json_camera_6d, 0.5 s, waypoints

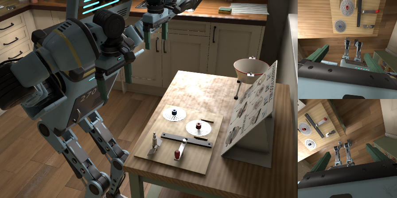R -102 -36 909, 4 84 55, -57 47 -67, 110. L 31 -235 1160, 4 84 55, -57 47 -67, 110. Base. Camera 853, -4 -84 -55
{"right": {"position": [-0.102, -0.036, 0.909], "rotation": [0.819, 0.285, -0.498, -0.572, 0.470, -0.672], "gripper": 0.110}, "left": {"position": [0.031, -0.235, 1.160], "rotation": [0.819, 0.288, -0.496, -0.572, 0.469, -0.673], "gripper": 0.110}, "base": [0.000, 0.000, 0.000]}

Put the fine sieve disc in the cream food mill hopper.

{"right": {"position": [-0.103, -0.036, 0.909], "rotation": [0.819, 0.286, -0.498, -0.572, 0.470, -0.672], "gripper": 0.110}, "left": {"position": [0.030, -0.235, 1.160], "rotation": [0.819, 0.286, -0.497, -0.572, 0.469, -0.673], "gripper": 0.110}, "base": [0.009, 0.020, -0.121]}
